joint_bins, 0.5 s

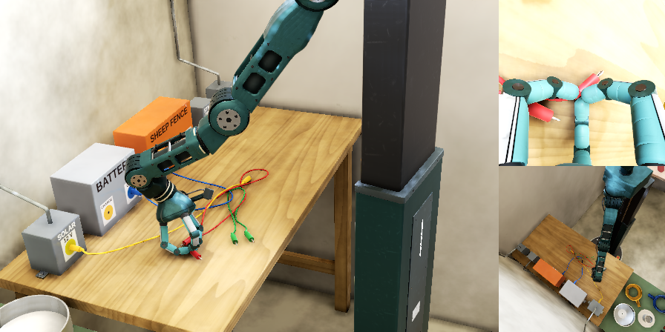R joints -33 29 36 -12 -99 -74, 322 207 7, -51 19 -84, -8 96 27, 6, tips 0 -13 136, 8 4 133, -10 6 135. Torso joints 802. Base. Camera -583 1210 983, 51 -71 -49, -83 -55 -6

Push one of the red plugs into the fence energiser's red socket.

155 114 190 134 90 119 0 128 129 128 128 128 129 128 128 128 128 128 128 128
